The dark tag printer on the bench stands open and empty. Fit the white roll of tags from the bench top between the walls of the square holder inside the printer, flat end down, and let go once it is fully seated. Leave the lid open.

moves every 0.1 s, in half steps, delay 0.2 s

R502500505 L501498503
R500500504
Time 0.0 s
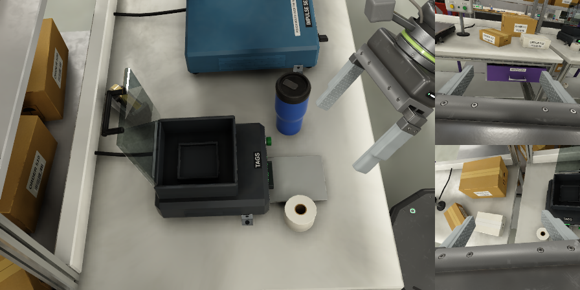C561 R531632324441573466476525594110e546600414 L674716191401512509509497600110e742694256

R499504502500498500500e493510496
R495514497500496500500e483526493
R489524492500494500500e482532490
R484534487498492499500e477540488
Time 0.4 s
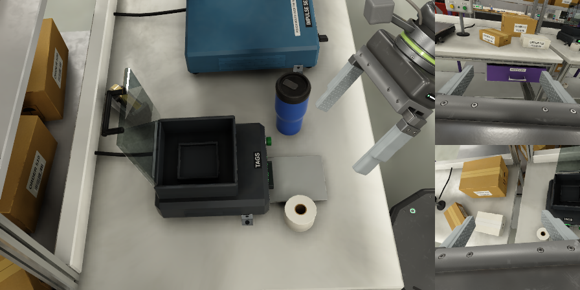C561 R531634323442573465475525594110e544602413 L674716191401512509509496600110e742694256

R485542482497492501500e474556486
R483552481497490501500e470570484
R481562480498490499500
R481570480498490499500
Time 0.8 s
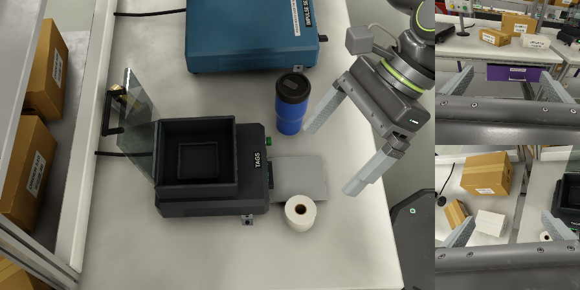C561 R527644318444573460469526591110e539613411 L674716191401512509509496600110e742694256

R485580482496490500500
R488588484496492500500
R491592491496494500500
R493600496
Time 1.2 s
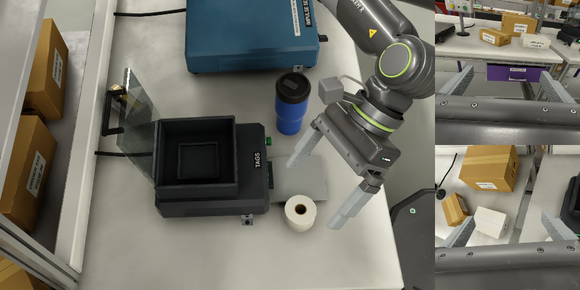C561 R523662313448572455462528588110e536634409 L674716191401512509509496600110e742694256

R498604504497500501500
R505604512497502501500
R509604521499504502500
R512602527501506503500
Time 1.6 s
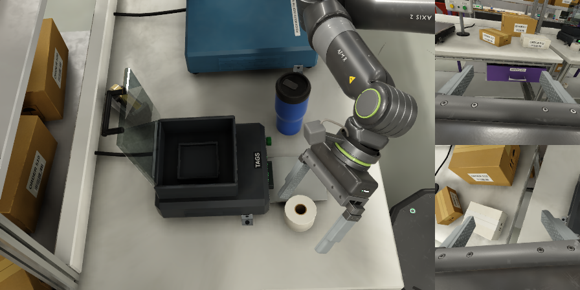C561 R522685313448571453462530587110e542663410 L674716191401512509509496600110e742694257

R516598534505510503500
R518594542507510504500
R519588549511510506500
R519578554514510508500
